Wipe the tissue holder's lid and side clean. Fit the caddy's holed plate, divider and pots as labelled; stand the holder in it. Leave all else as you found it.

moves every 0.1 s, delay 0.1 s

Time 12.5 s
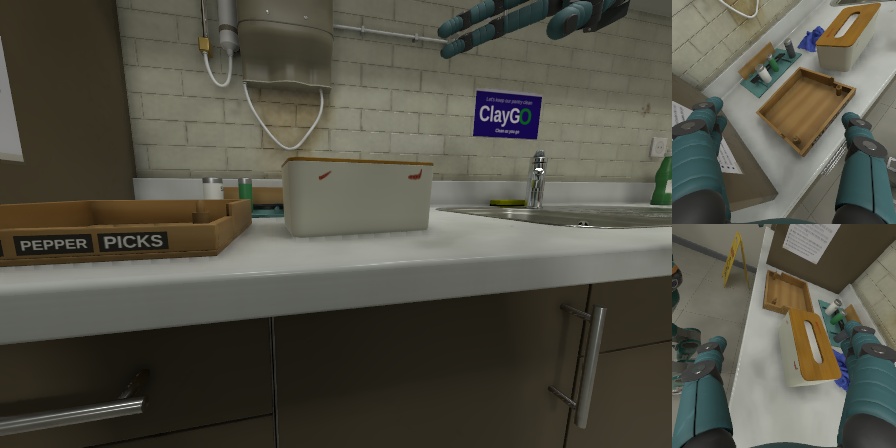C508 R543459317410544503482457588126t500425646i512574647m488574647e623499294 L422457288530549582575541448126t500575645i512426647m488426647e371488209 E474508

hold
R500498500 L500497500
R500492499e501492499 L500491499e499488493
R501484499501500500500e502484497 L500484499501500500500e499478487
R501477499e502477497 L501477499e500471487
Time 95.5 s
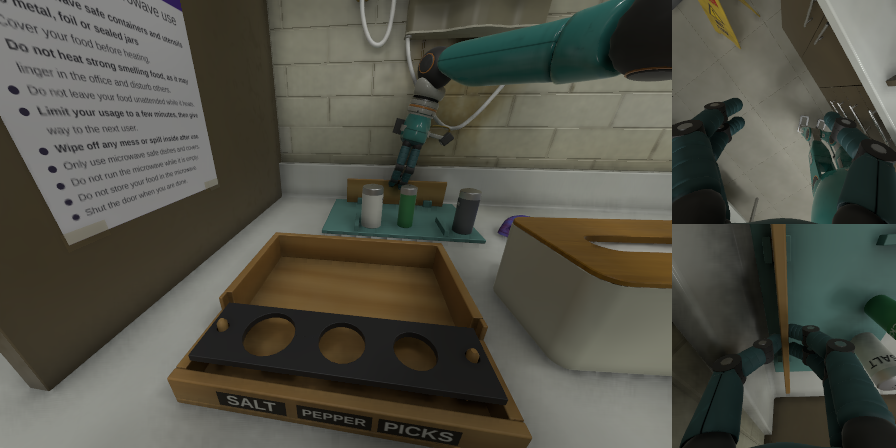C524 R540532393476597504484500401001t500491645i512509647m488510646e586478324 L397490216480596517572502570090t500554645i512447646m488447647e413431131 E466524

R500498500
R500494500
R500487500
R500481500
R500472500e500484501
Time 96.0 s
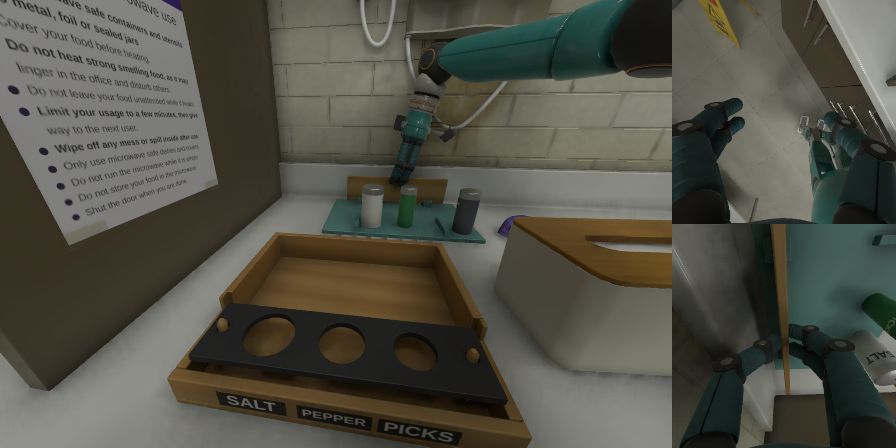C524 R540530393476597504484500401001t500491645i512509647m488510646e586477324 L397490216480596517572502570090t500554645i512447646m488447647e413431131 E466524

R500466500
R500463500
R500499500
hold
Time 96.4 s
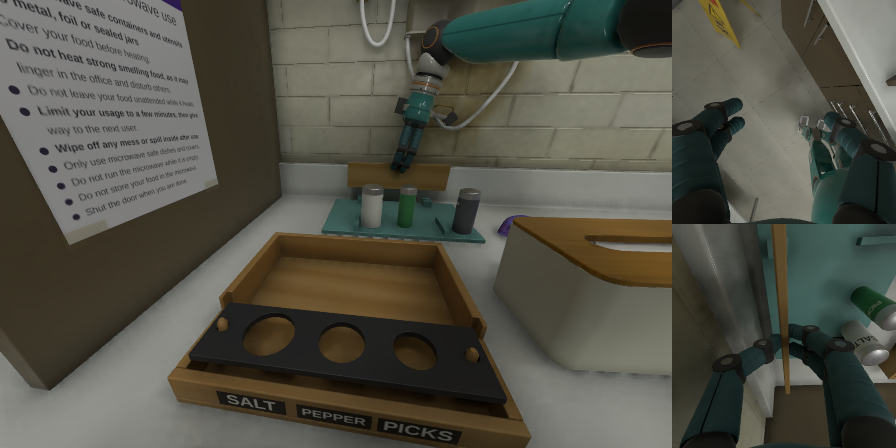C524 R540523393476597503484500401001t500491645i512509647m488510646e586473324 L397490216480596517572502570090t500554645i512447646m488447647e413431131 E466524

hold
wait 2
R499499498
R499499494
R499499488
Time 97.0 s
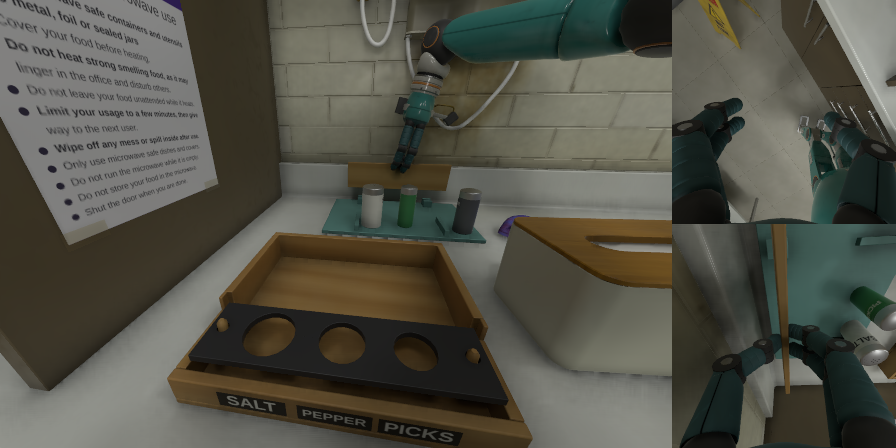C524 R540522392476597503484500401001t500491645i512509647m488510646e587472324 L397490216480596517572502570090t500554645i512447646m488447647e413431131 E466524

R498498483
R497493479
R497488477
R497482476
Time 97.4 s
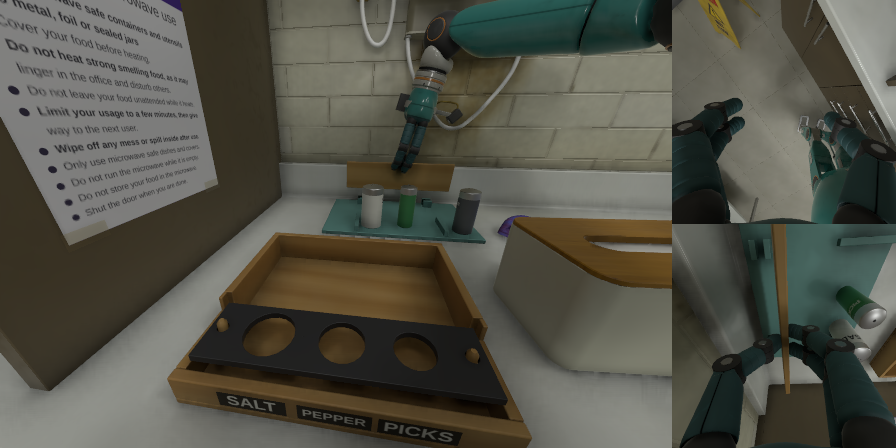C524 R539521386476597504484500401001t500491645i512509647m488510646e593472321 L397490216480597517572502570090t500554645i512447646m488447647e413431131 E466524

R497478477
R498478478
R498479481
R498483487
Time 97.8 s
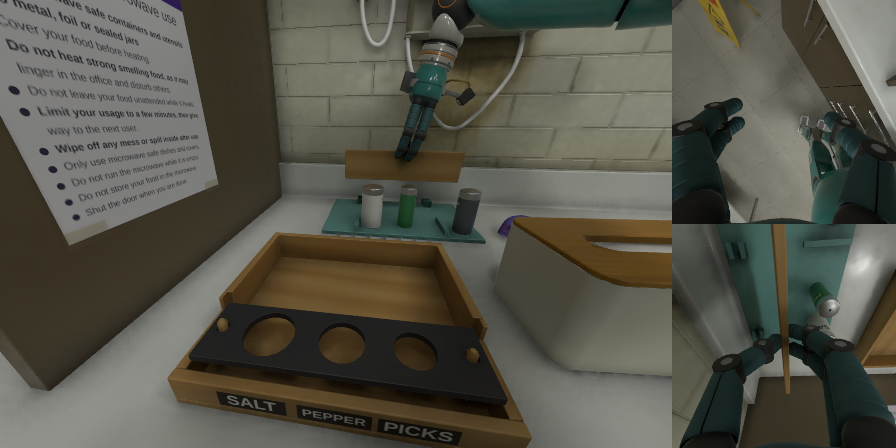C524 R538512376476597504484500401001t500491645i512509647m488510646e600467318 L397490216480596517572502570090t500554645i512447646m488447647e413431131 E466524

R498489492
R500495496
hold
hold
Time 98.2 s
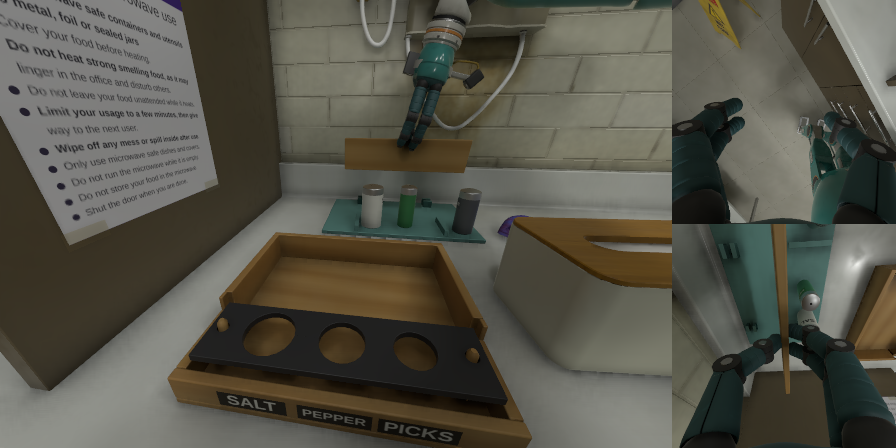C524 R537507372476597504484500401001t500491645i512509647m488510646e602465317 L397490216480596517572502570090t500554645i512447646m488447647e413431131 E466524

hold
B496501499
B486506498
B472512496
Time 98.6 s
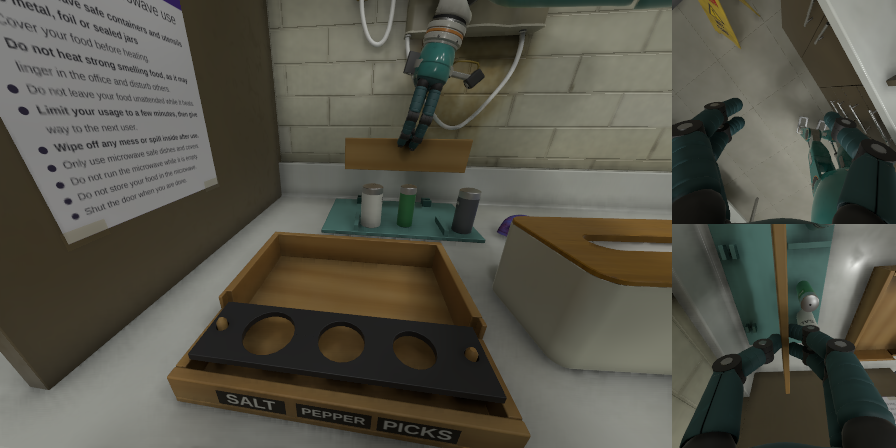C524 R537507372476597503484499401001t500491645i512509647m488510646e602465317 L397490216480597517572502570090t500554645i512447646m488447647e413431131 E466524

B459518495
Rt500531479m500474485 B451521494
B448522493
B450521493
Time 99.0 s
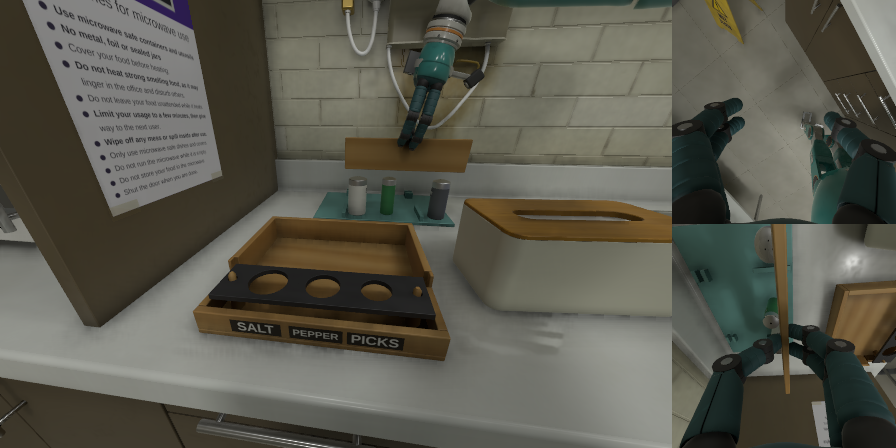C524 R537507372476597504485500401001t500491645i512509647m488510646e601465321 L397490216480596517572502570090t500554645i512447646m488447647e412431135 E466524

B458518494
B470513496
B485507498
hold
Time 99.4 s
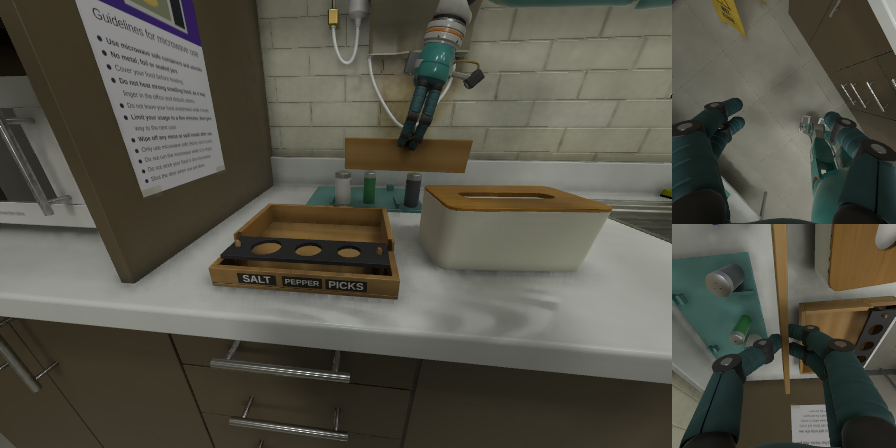C524 R537507372476597504485500401001t500491645i512509647m488510646e601465319 L397490216480596518572502570090t500554645i512447646m488447647e413431133 E466524

hold
hold
hold
hold
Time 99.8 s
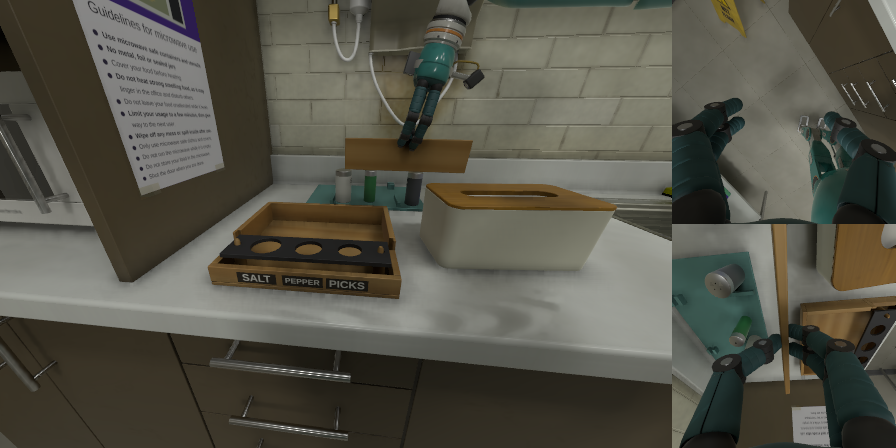C524 R537507372476597503485499401001t500491645i512509647m488510646e602465317 L397490216480597517572502570090t500554645i512447646m488447647e413431131 E466524

hold
hold
hold
hold
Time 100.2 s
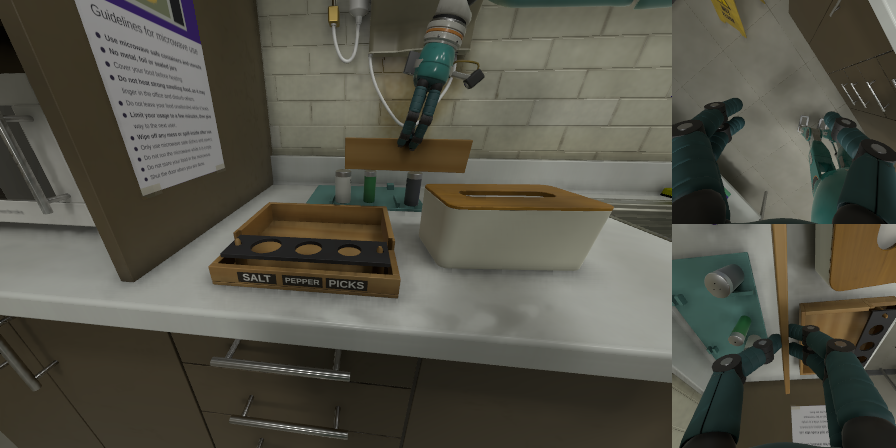C524 R537507372476597503485500401001t500491645i512509647m488510646e602465317 L397490216480596517572502570090t500554645i512447646m488447647e413431131 E466524

R499499499
R496500496t500531480i500471483
R490501491499500500500
R481499483498499500500
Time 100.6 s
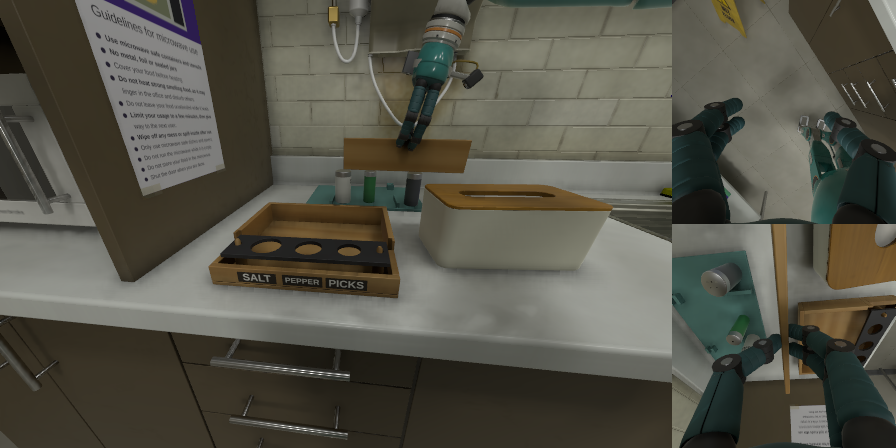C524 R536507371476597503485500401001t500491645i512509647m488510646e602465317 L397490216480596517572502570090t500554645i512447646m488447647e413431131 E466524

R472496475497499501500
R467496470496499501500
R465497468496499501500
R464498468496499500500
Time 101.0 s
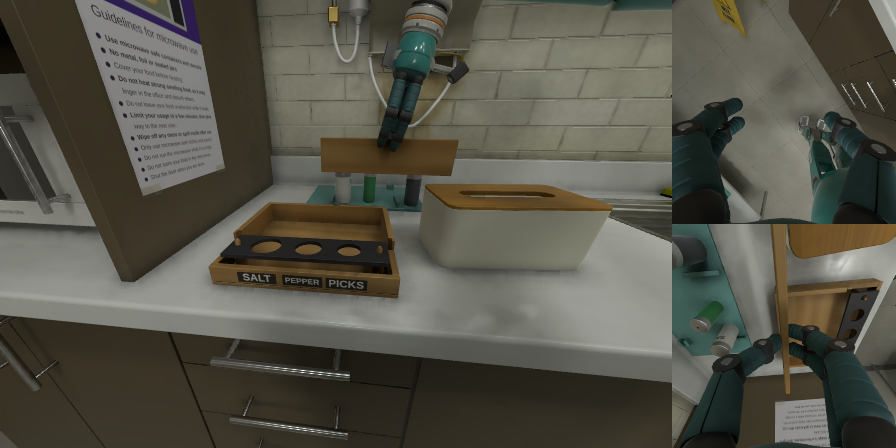C524 R524506360475597498486495401001t500491645i512509647m488510646e599466319 L397490216480596517572502570090t500554645i512447646m488447647e413431131 E466524

R464499468496499501500
R464502468496498501500e481503508
R465506469496498501500
R468513471497499501500
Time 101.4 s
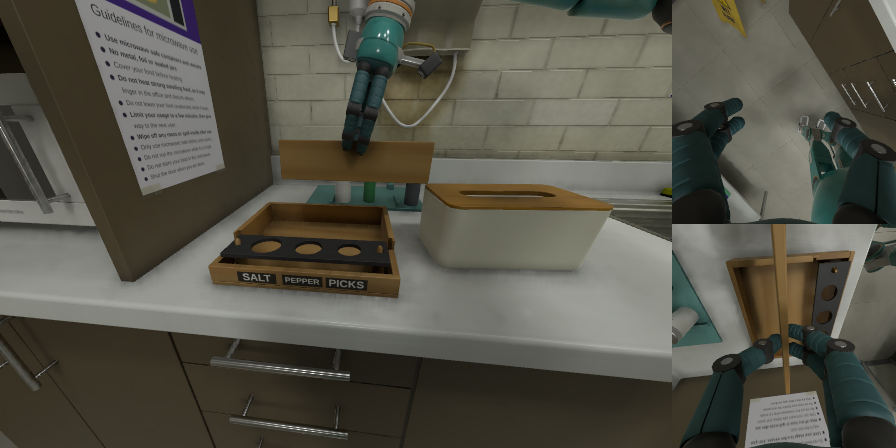C524 R508506346475597492488489401001t500491645i512509647m488510646e591468322 L397490216480597517572502570090t500554645i512447646m488447647e413430131 E466524

R471520474497499501500
R476524477
R480524482498500500500
R486518488
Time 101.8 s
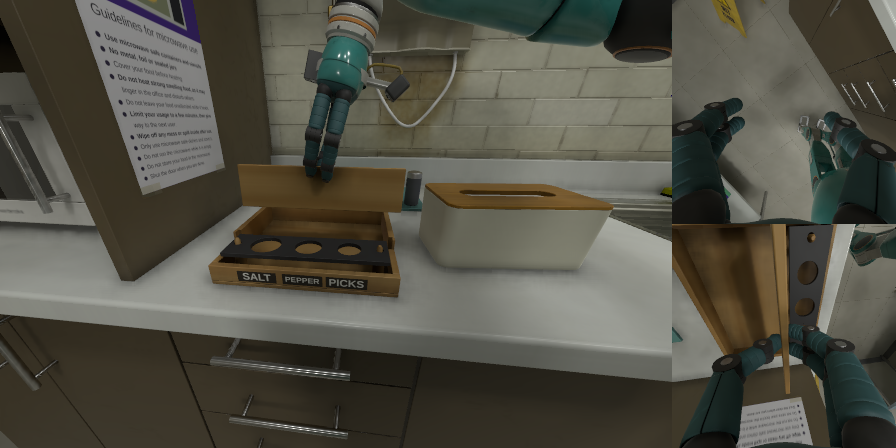C524 R497515335475596488489485402001t500491645i512509647m488510646e583473325 L397489216480596517572502570090t500554645i512447646m488447647e413430131 E466524

R492513493
R497507496500499501500
R500504499
hold
